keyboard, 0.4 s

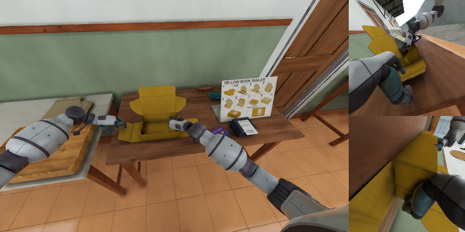R 12 633 569, 1 36 93, -100 6 -1, 0, tips 25 44 132, 28 63 134, 8 59 84. L -362 636 460, 30 95 9, -92 31 -25, 26, tips 24 -26 134, 25 -90 135, 9 -54 93. Base. Head -9 47. Camera 1460, 0 73 68, 100 0 0

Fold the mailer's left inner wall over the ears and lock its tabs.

L> d12 f10 w5 e1 l1
